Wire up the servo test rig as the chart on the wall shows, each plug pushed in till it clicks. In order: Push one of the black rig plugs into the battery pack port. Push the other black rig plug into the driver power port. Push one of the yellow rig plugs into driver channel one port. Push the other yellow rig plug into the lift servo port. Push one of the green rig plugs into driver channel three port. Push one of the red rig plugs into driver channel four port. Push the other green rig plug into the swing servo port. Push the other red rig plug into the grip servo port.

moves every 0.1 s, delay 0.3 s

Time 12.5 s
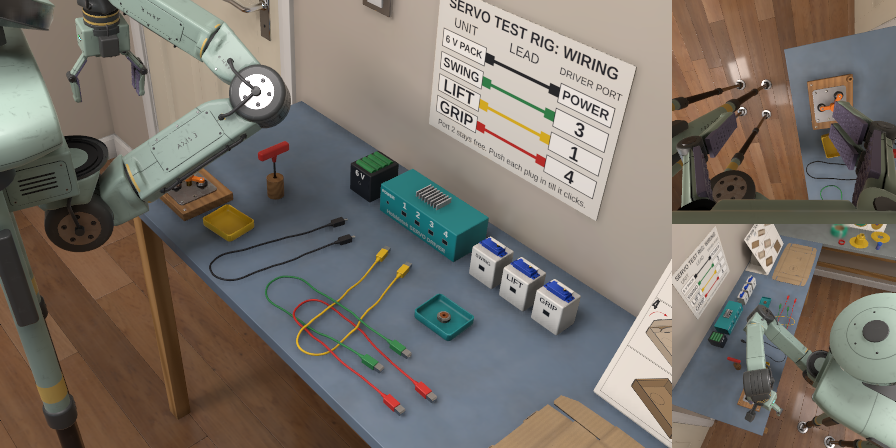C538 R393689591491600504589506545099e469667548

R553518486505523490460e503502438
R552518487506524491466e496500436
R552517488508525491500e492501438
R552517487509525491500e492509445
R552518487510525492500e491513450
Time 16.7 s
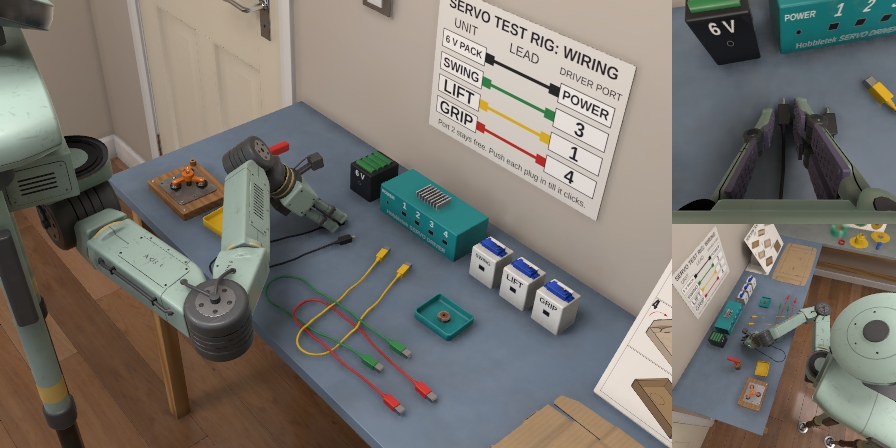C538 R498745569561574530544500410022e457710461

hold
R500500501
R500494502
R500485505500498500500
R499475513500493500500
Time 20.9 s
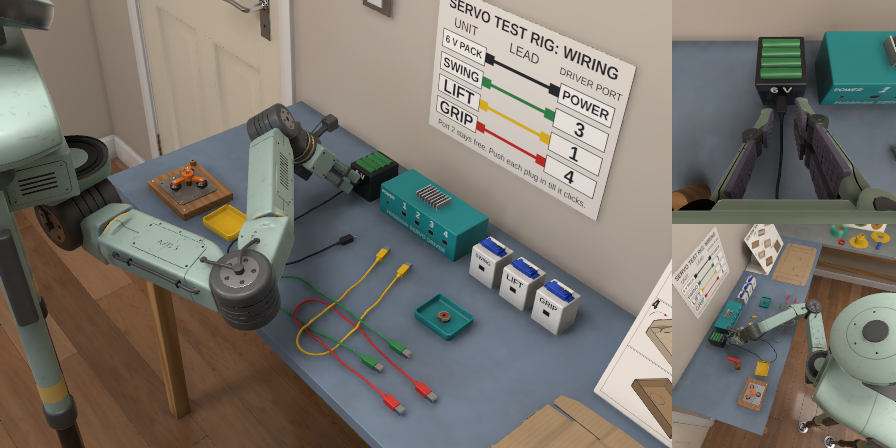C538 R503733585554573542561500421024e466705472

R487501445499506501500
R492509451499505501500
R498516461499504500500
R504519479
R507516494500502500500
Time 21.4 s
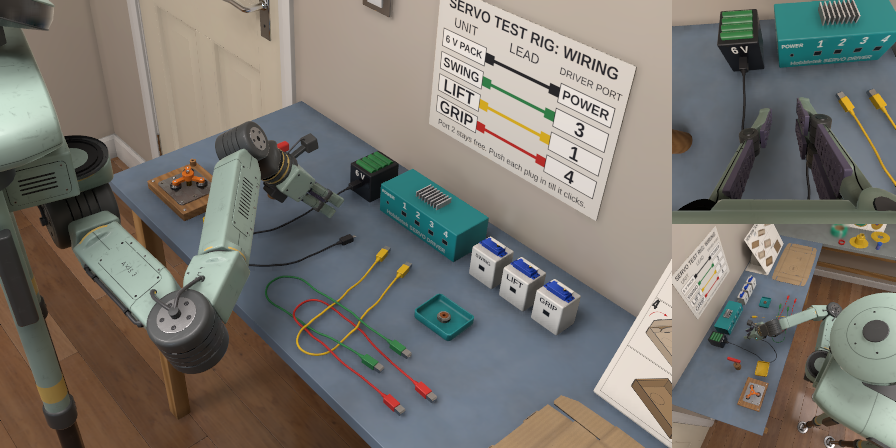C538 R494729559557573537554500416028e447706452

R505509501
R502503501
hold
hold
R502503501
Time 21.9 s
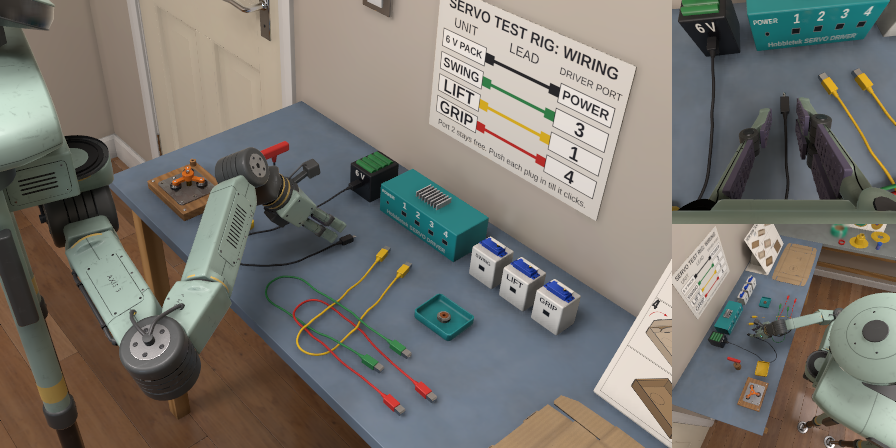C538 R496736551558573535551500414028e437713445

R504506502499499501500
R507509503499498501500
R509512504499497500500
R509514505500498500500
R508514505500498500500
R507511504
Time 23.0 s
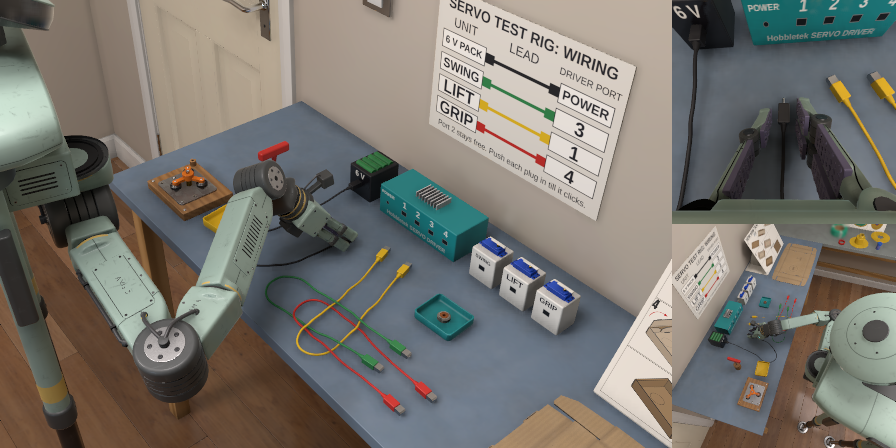C538 R502745554556574536554500416028e440717448

hold
hold
hold
hold
hold
hold
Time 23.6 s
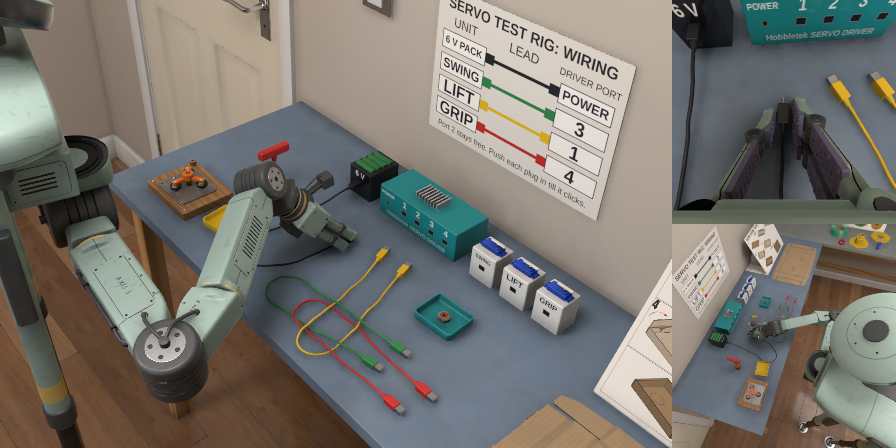C538 R502745554557574536554499416015e440717448

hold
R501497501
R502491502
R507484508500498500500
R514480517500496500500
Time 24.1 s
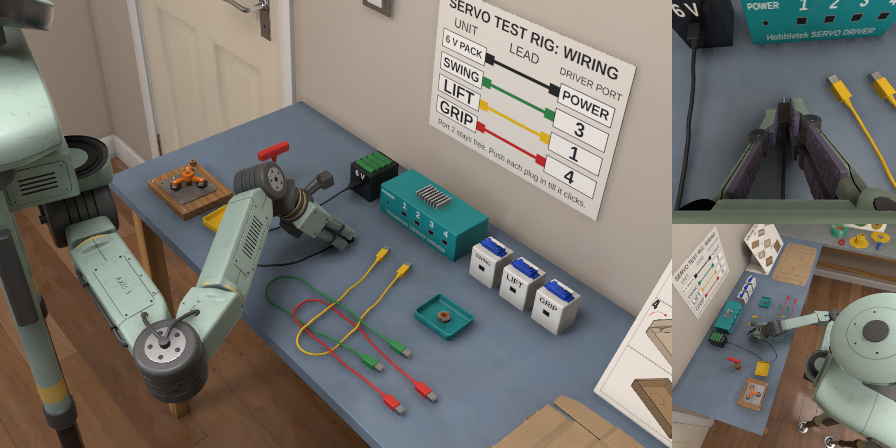C538 R502745554557574536554499416013e440717448

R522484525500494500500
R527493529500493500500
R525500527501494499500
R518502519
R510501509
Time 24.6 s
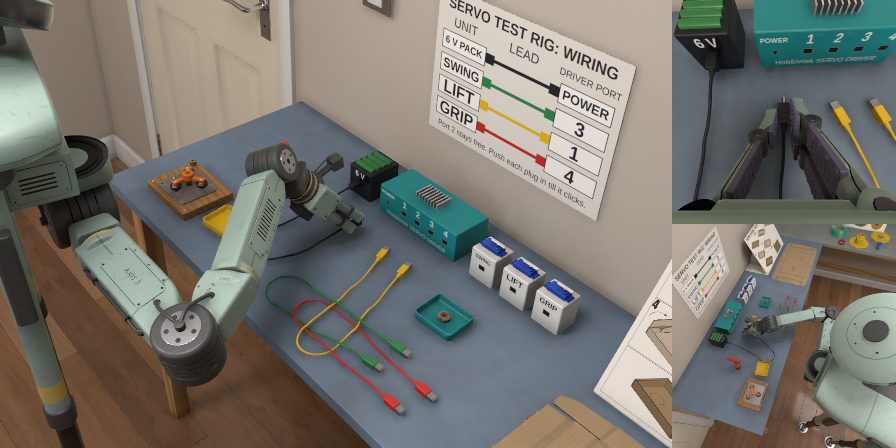C538 R507738561554575539558499419014e448712453

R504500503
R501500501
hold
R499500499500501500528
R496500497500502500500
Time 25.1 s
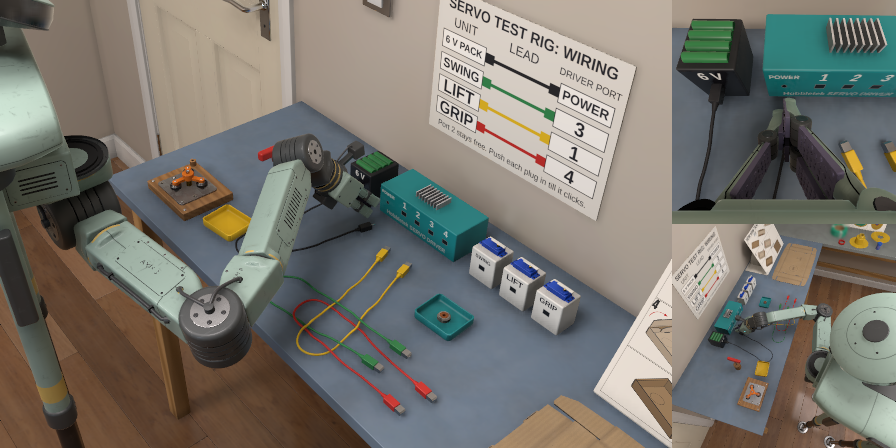C538 R516738569553574542563500422000e455712460

R492499495500505500500
R488498492500509500500
R484498490500512500500
R482498488500514500500
R483498489500513500500
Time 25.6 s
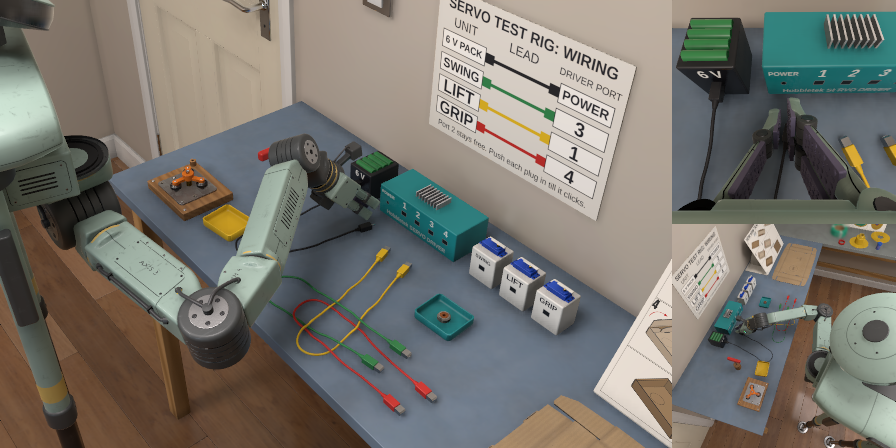C538 R514738568554574540560500420011e455712459

R487499491500509500500
R491499494500505500500
R495500497
hold
hold
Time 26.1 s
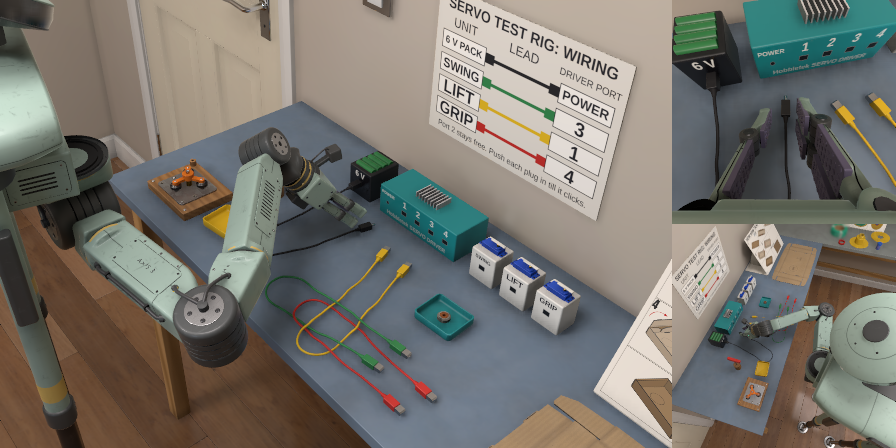C538 R506737563562574528542500409028e454710458

hold
R502502501
R505505502
R508509504500499501500
R510512504500498501500
R511513504
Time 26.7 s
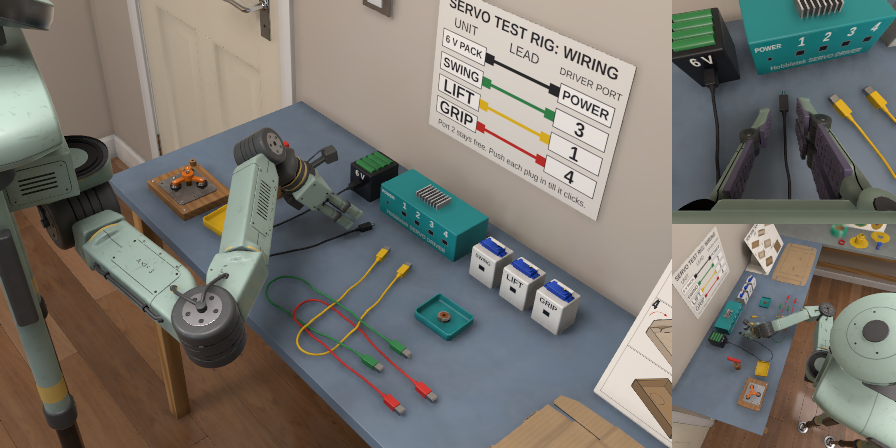C538 R505737562562574527541500409028e454710458

R510514504500499500500
R508512504500499500500
R505508503
R502504501
hold
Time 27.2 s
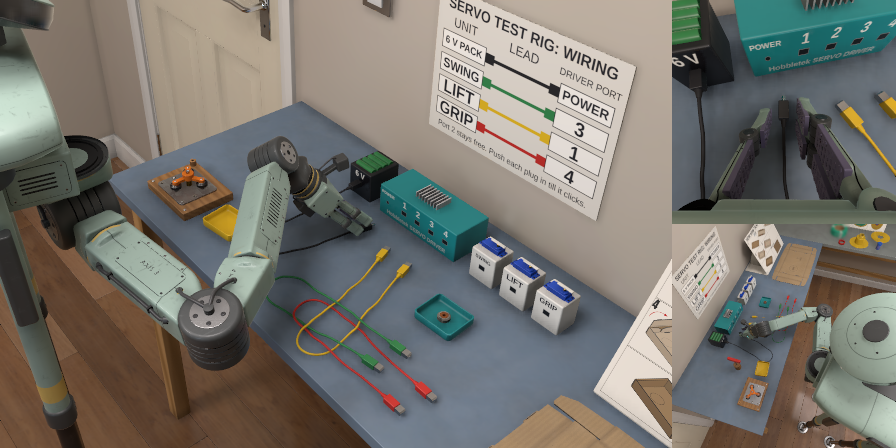C538 R510743564560574528542500409028e455713459

hold
R500502500500500500472
hold
hold
hold
R500501501
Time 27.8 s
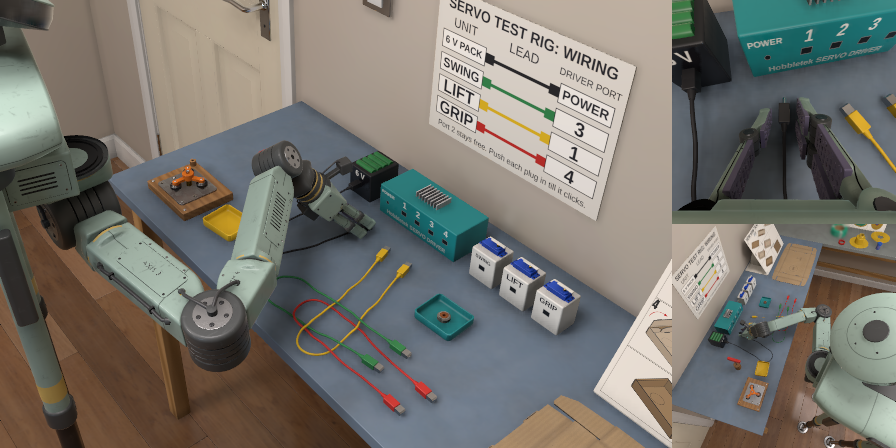C538 R511745565561574529543500410028e455714460

hold
hold
hold
R500498501
R500492501500499500500
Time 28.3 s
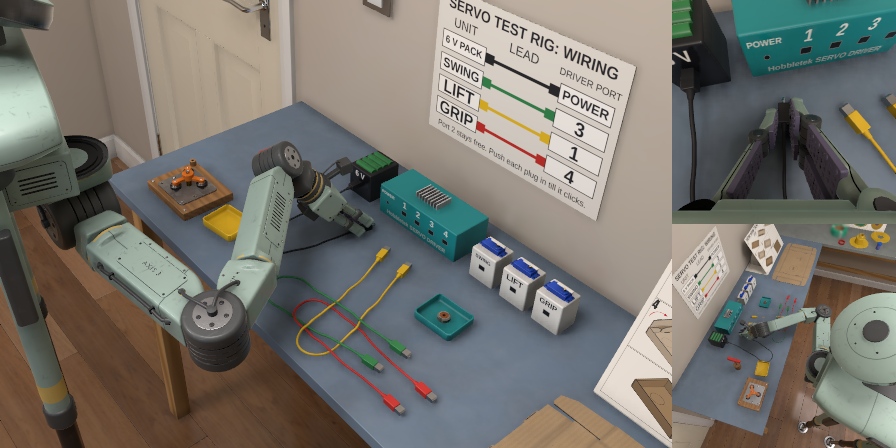C538 R511745565561574529543500410013e455714460

R501486501500496500500
R502485501500490500500
R503488503500486500500
R506490505500485500500
R508494507500488500500
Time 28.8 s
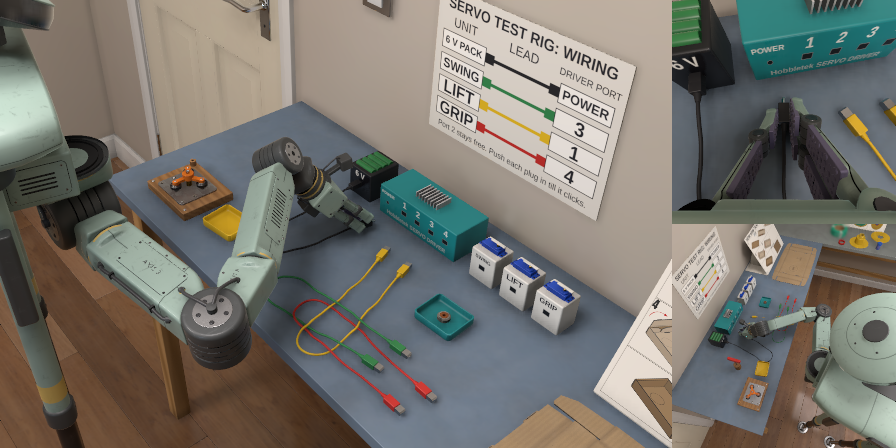C538 R511742565560574530545500411013e455713460

R511498508
R509500508
hold
hold
hold
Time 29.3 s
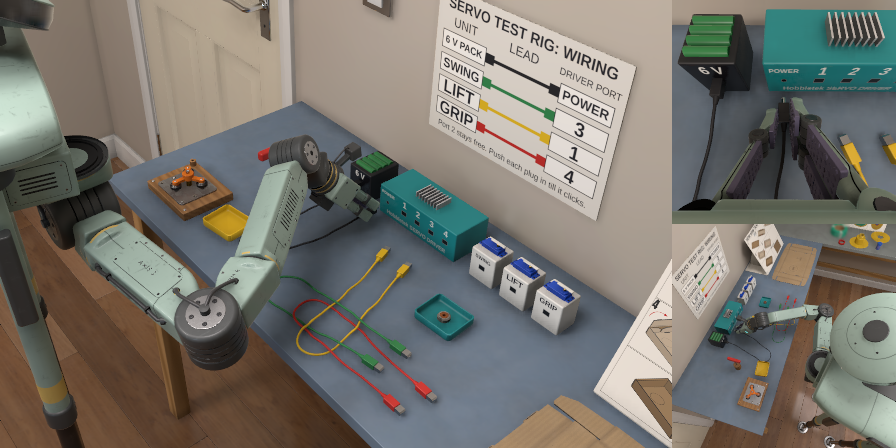C538 R515738568552575542562500422013e455712459

R505500503501500500500
R509500507501500499500
R509500508
R506500506
R506500504
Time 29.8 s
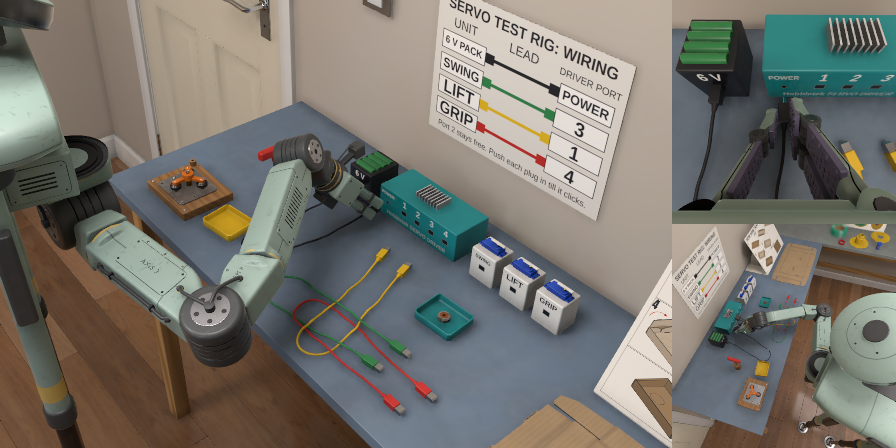C538 R516738569552574542562500422013e456712460

R506500504
R507500505
R508500506
R509500507
R509501507
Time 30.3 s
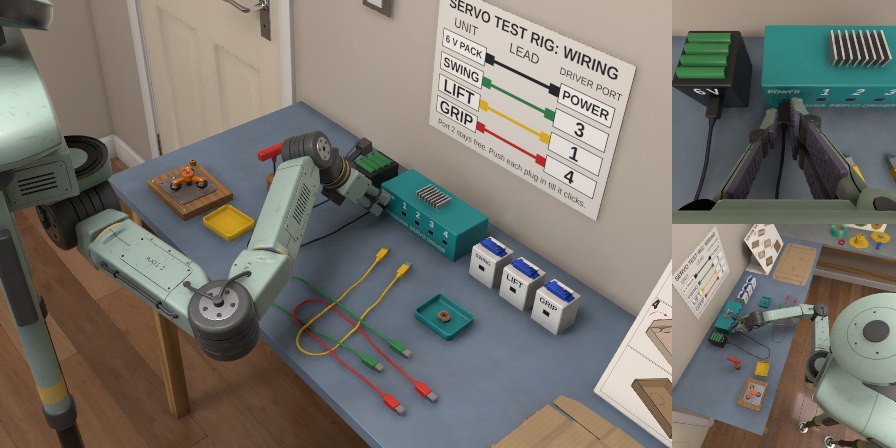C538 R520738572552574542562500422013e459712463

hold
hold
hold
R503501502
R500501500501500498511
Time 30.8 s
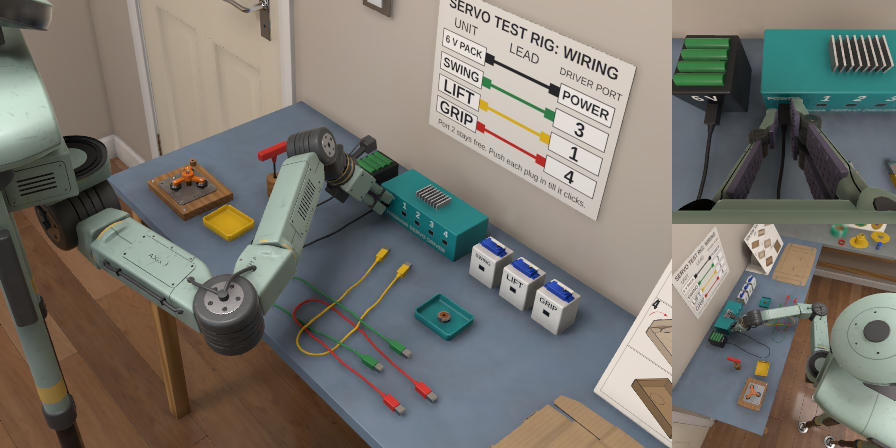C538 R521738573552575541562500422013e460711465

hold
R500500500
R500500499
R500500499501500500500
hold
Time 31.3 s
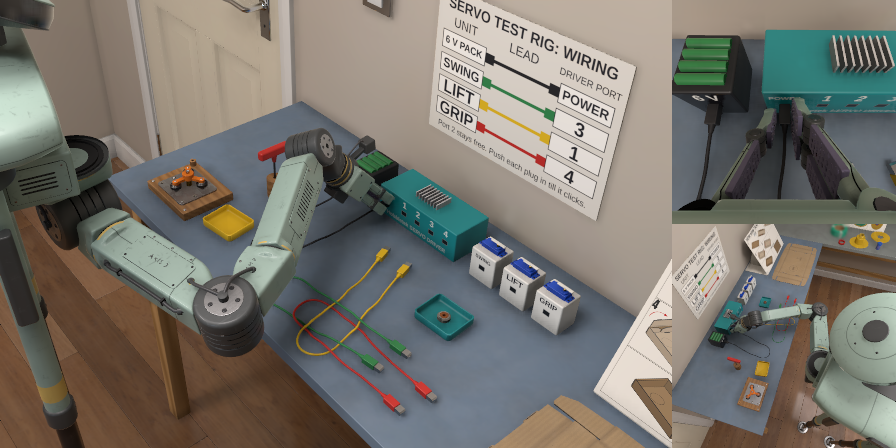C538 R521738574553574542562500422021e460711464

R500500500
hold
hold
R496495497
R492489492
R488482481500497500500
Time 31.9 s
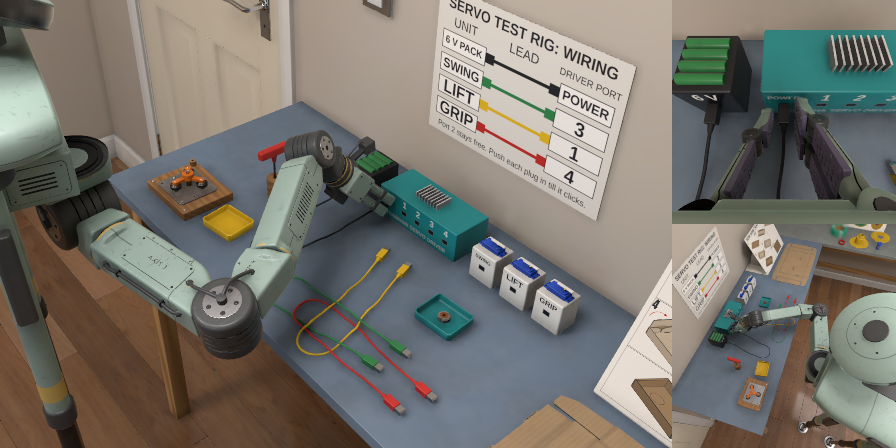C538 R521738573553574542562500422024e459712464

R486480470499494500504
R489484457499490500500
R493492449500487501500
R497498444500485501500
R500501446500485500500
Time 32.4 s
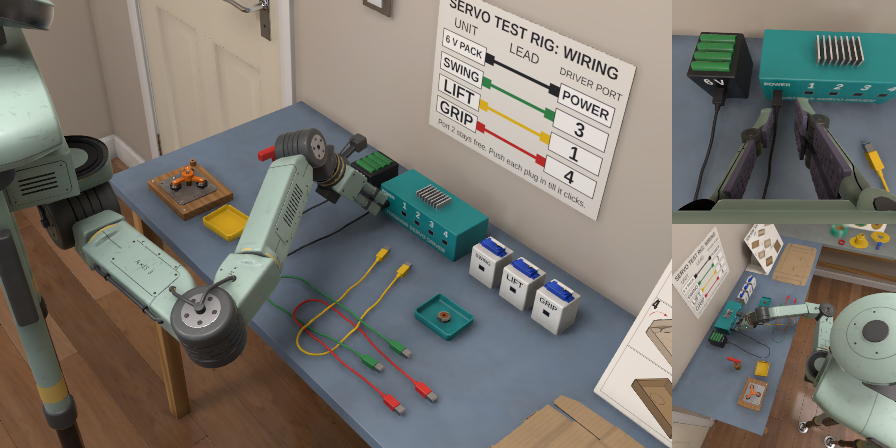C538 R516731564551574544566499425027e453710457

R503508452500487500500
R506516465501489500500
R507519483500492500500
R506516498500496500500
R503509504
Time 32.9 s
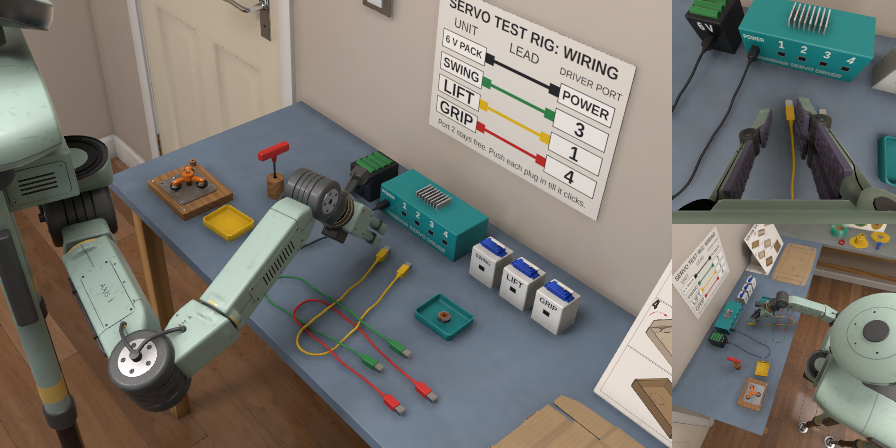C538 R515731538539574556582500443028e433718444

hold
hold
hold
R501502502
R502505504
R503509507
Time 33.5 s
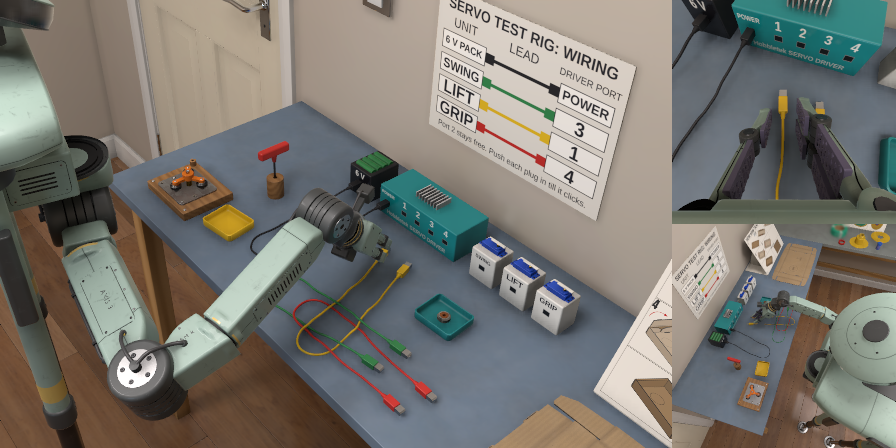C538 R517737536536573558585500448028e432723444

R504512509
R505514509
R505513508
R504510507
R502508505
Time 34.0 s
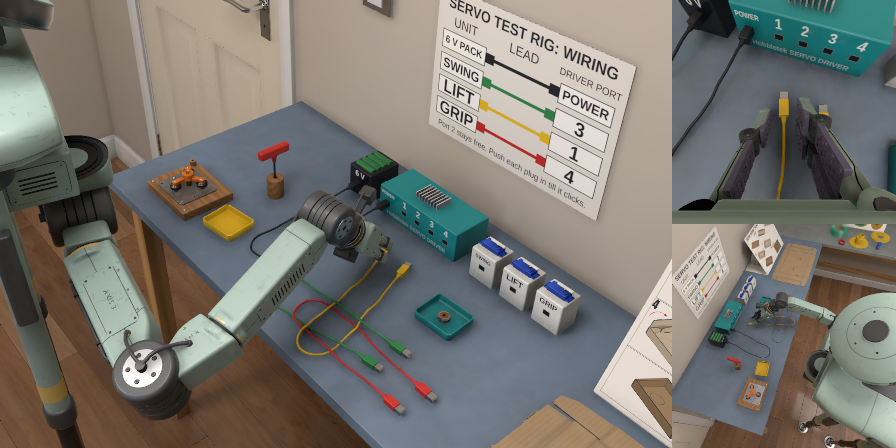C538 R518740539535573558585500448028e434725445

R501504502
hold
hold
R500501500500500500472
hold
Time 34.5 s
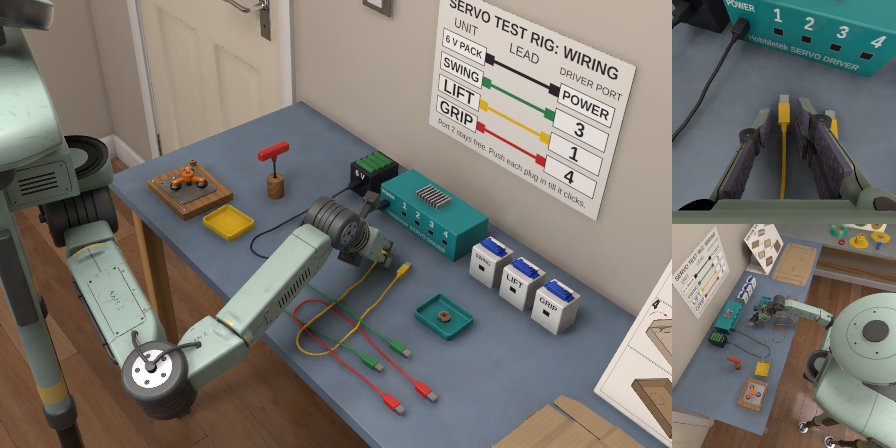C538 R520745542536573558585500448028e435727447

hold
hold
hold
hold
hold
hold
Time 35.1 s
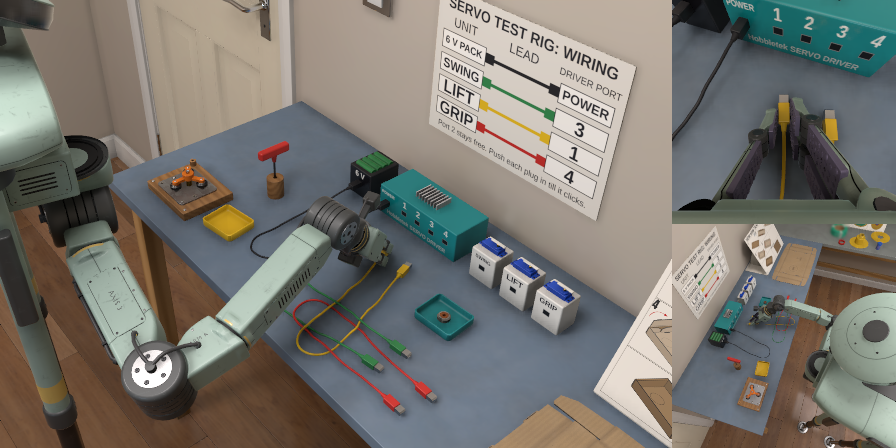C538 R520745541536573558585499448014e435727447

R500497501
R500490502500501501500
R500481505500504500500
R499474510500509500500
R498476518500514500500
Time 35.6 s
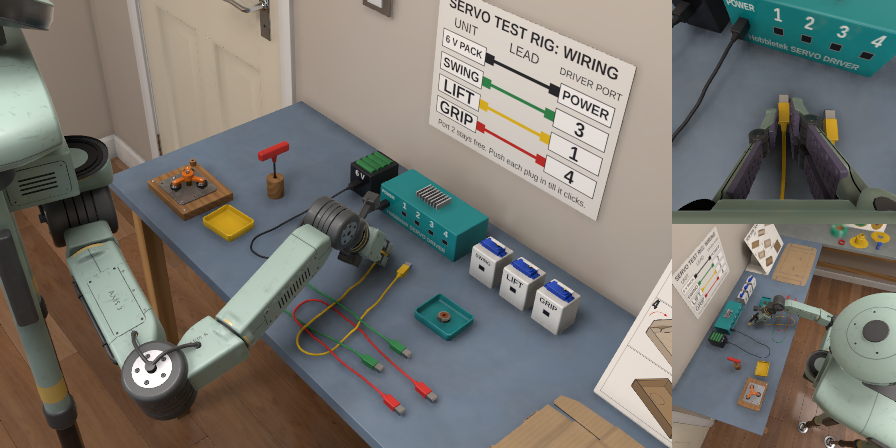C538 R520745542536573558585500448013e435727447

R497484526500517500500
R499497530501517499500
R505509530501516499500
R510512524501511500500
R511508517500506500500
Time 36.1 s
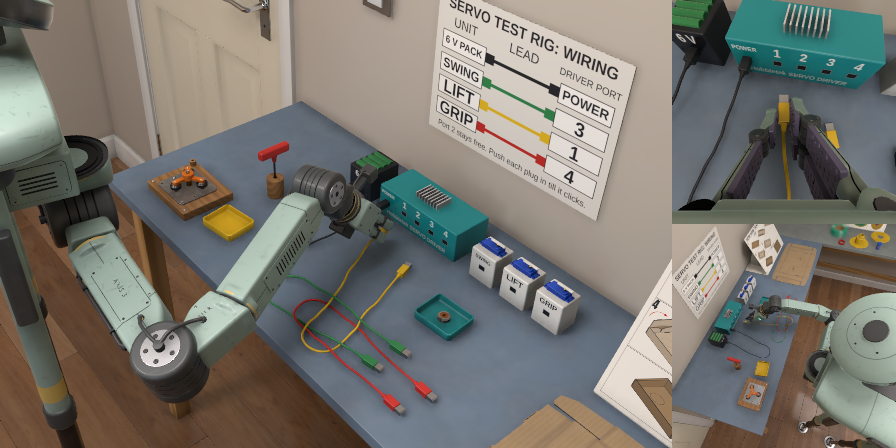C538 R519734549545574550574500433013e441717448

R509502509
hold
hold
hold
hold
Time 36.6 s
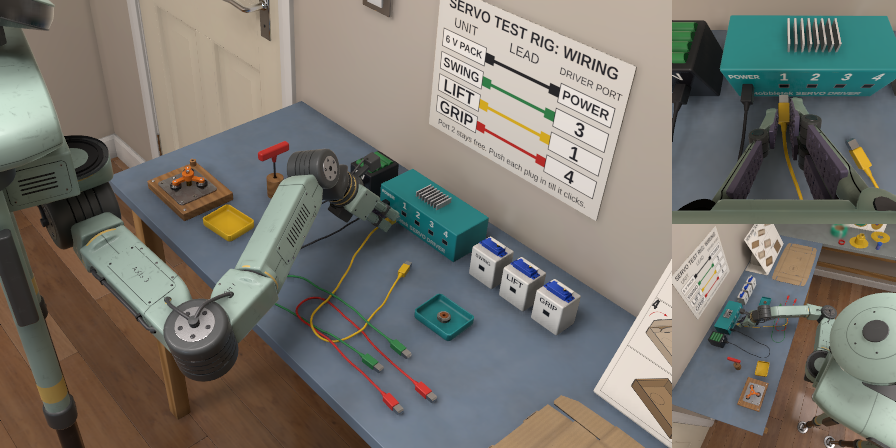C538 R523738560553573542562500422013e451714455

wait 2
R502501503
R504501505500501500500
R505501505
R505500504500501500500
R505500504
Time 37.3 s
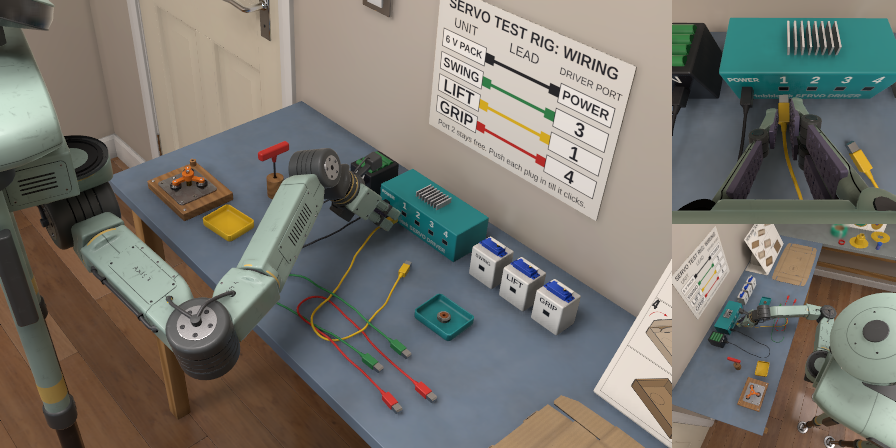C538 R524738560554573542562500422013e451714456

R506500504
R506500504
R506500504
R506500505
R507500506
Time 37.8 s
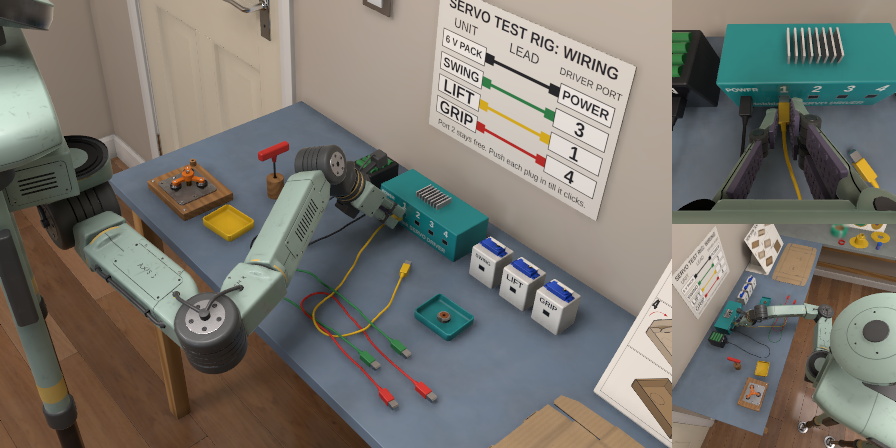C538 R526738562554574541561500421013e454714458

R509500507
R508501506
R507501505
hold
R506501505
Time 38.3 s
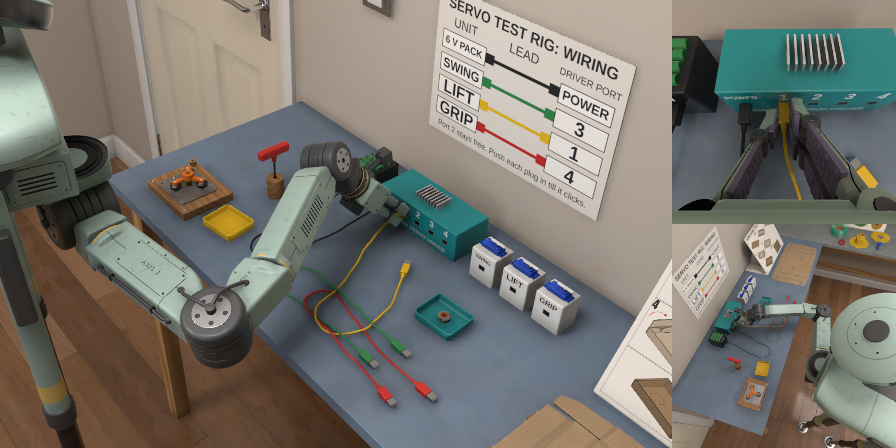C538 R528738564553574541561500421013e456713460

hold
hold
R503501502
R500501500502500498511
hold
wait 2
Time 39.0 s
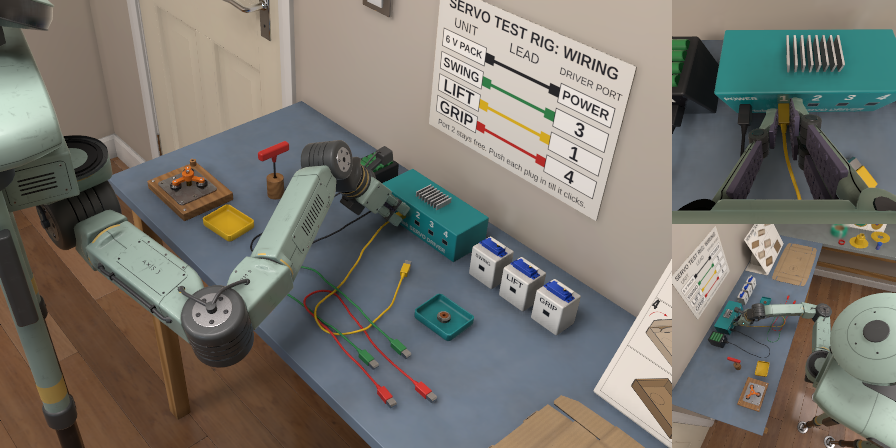C538 R528738564553574541561500421013e456713460

R500500499
hold
hold
hold
R497496498
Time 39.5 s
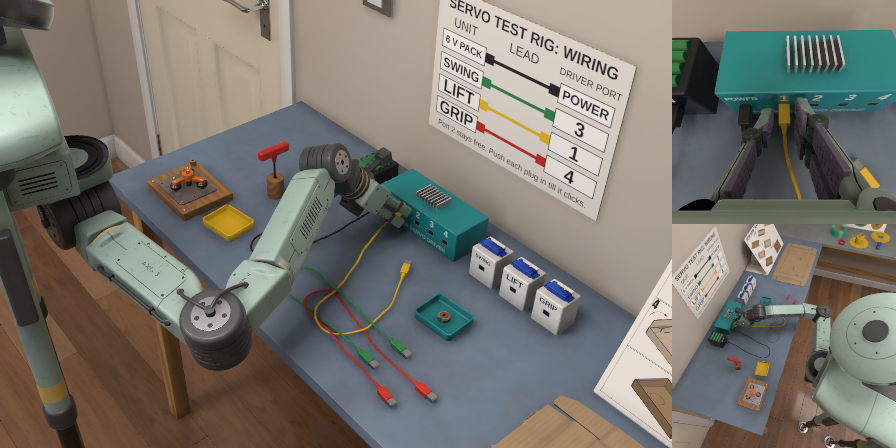C538 R528738564554573542561500421024e455714460

R493490493
R489483483499497500500
R487480473499493501504
R492484463499487501500
R499491456499483501500
R504497455500482501500
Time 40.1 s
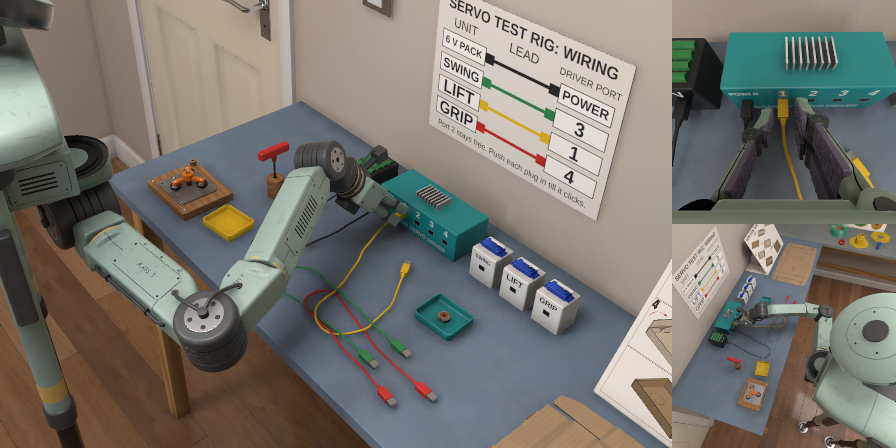C538 R526734561554573542562500422024e453712457

R506499456500481501500
R507500456500481501500e489516495
R508502457500482500500
R509509464501483499500
R510517473501486499500
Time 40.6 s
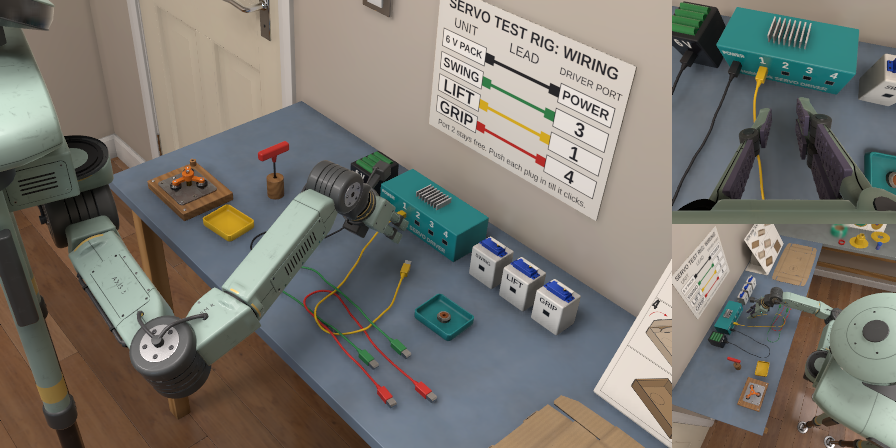C538 R525730539539574554582500442028e440716447

R508518490500491500500
R505515501500495500500
R502508505
hold
hold
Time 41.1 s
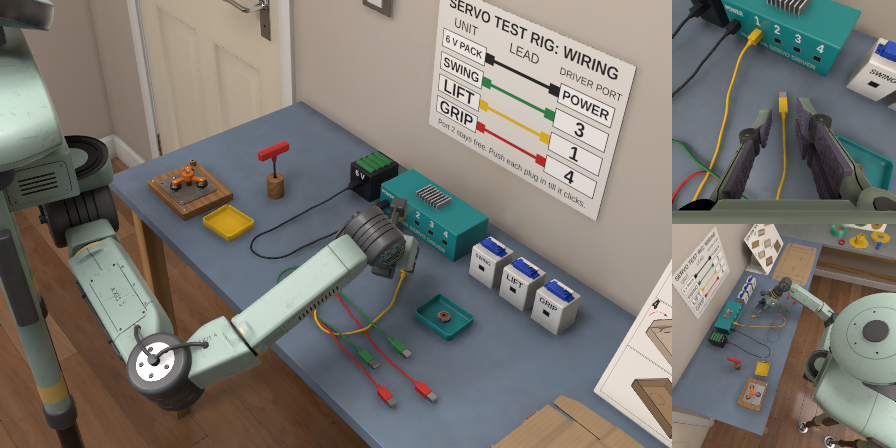C538 R529735523524573564594500465028e439723448

hold
R500502502
R501505504
R502509507
R502513509
R502514510
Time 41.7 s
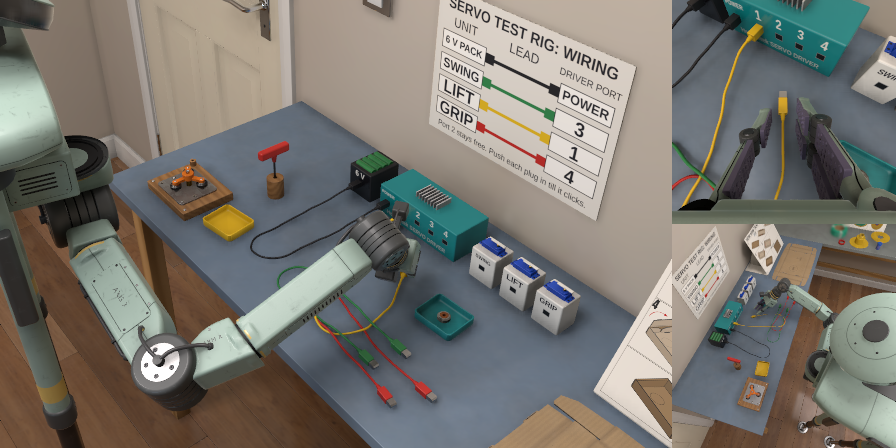C538 R530737525523573564594500467028e439724449

R503514509
R502511507
R502508505
hold
hold
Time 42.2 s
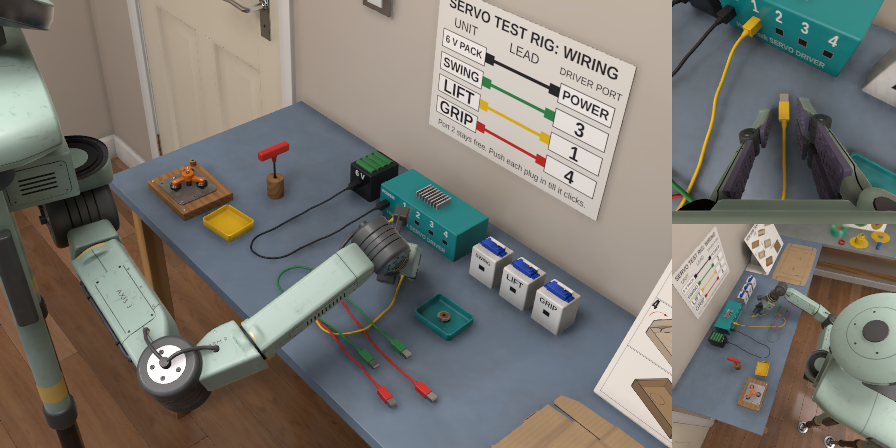C538 R531743529523573564594500467028e441727450

hold
R500501501
R500501502500500500472
hold
hold
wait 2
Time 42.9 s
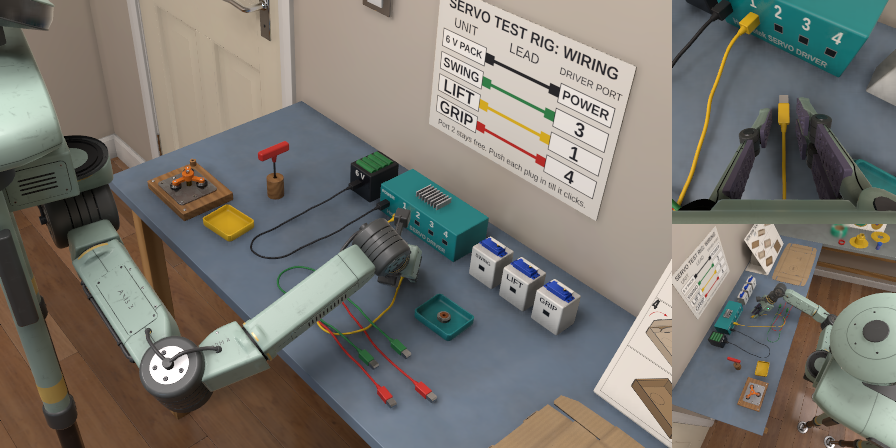C538 R531745530523573564594499467027e441728451

hold
hold
hold
R500500500
R502494499
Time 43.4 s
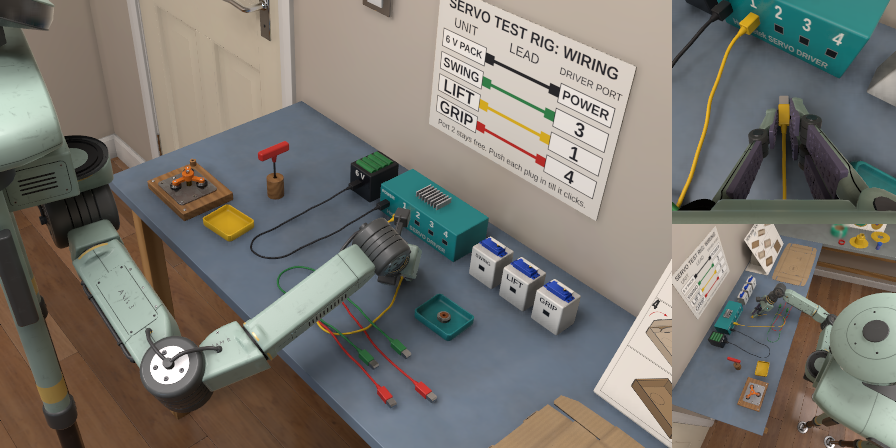C538 R531745531523573564594499467013e441728451

R504487496500502500500
R510476490500506500500
R516471484500510500500
R524474476500513500500
R531482470500516500500
